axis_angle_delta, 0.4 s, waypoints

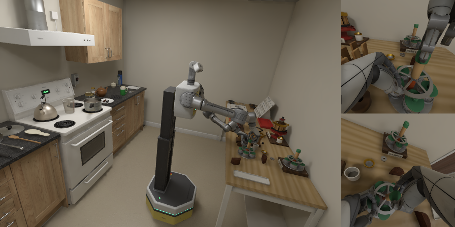R 663 54 995, -23 15 -96, 84 -48 -27, 26, tips 14 26 134, 26 67 135, 7 68 136, -11 46 60. L 643 104 905, 20 -62 -76, -95 -31 -1, 0, tips 19 -44 118, 20 -56 121, 7 -49 68, -11 -47 60. Base. Camera 287 -1555 1772, -22 90 -37, 96 28 9

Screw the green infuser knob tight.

right position: -0.3 -0.2 -0.1; rotation: -0.01 0.02 -1.00 50.7; gripper: 1.1; thumb: 0.1 1.7 -0.4; index: -0.2 -0.9 -0.3; middle: -0.1 -1.0 -0.4; ring: 0.0 -0.1 0.0
left position: 0.0 0.2 -1.0; rotation: 0.77 0.60 0.21 0.8; gripper: 0.1; thumb: -0.1 -0.2 0.1; index: 0.1 0.3 -0.2; middle: 0.0 0.1 0.1; ring: 0.0 0.1 0.0
base: 0.0 0.0 0.0
